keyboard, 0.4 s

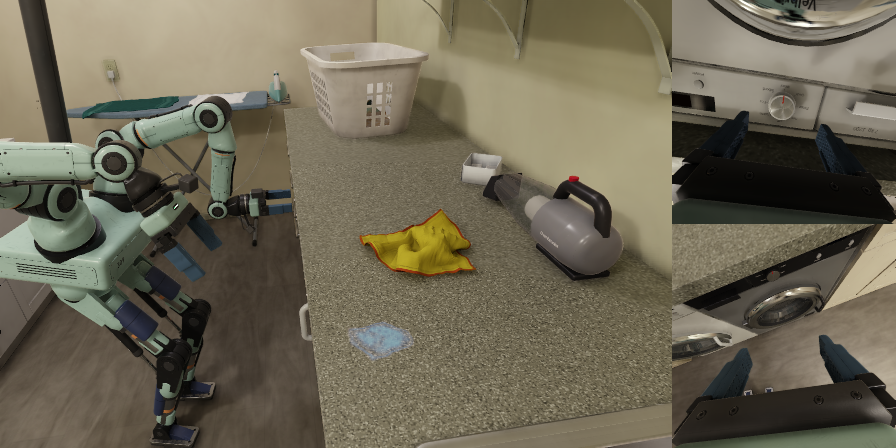R -266 421 679, 50 87 -3, -6 0 -100, 94. L -184 583 1273, 99 1 13, -13 -3 99, 94. Camera 1365, -2 47 88, 100 4 0

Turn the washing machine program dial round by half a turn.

R> x1 L> a6 s1
